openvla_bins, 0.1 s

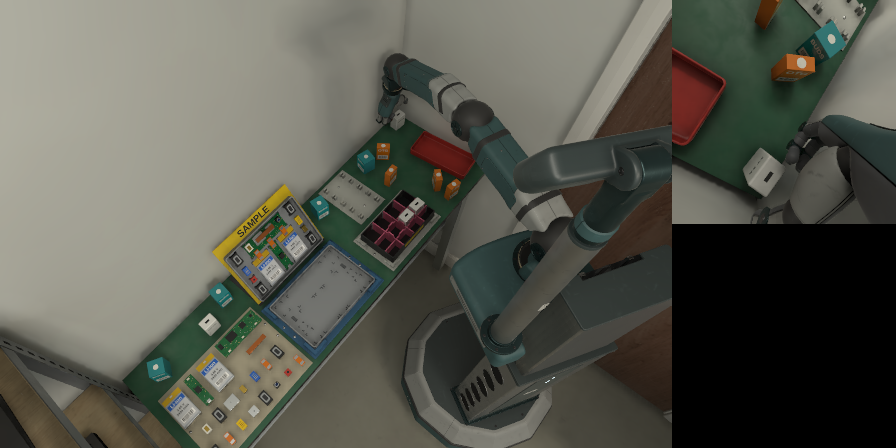R 205 -381 1637, 44 -8 90, -63 68 37, 43, tips 16 10 124, 23 66 96, 5 72 101. Base. Camera 2134, -5 -49 -87

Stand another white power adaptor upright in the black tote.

128 128 128 128 128 128 127 128 127 128 128 128 128 128 128 128 128 128 128
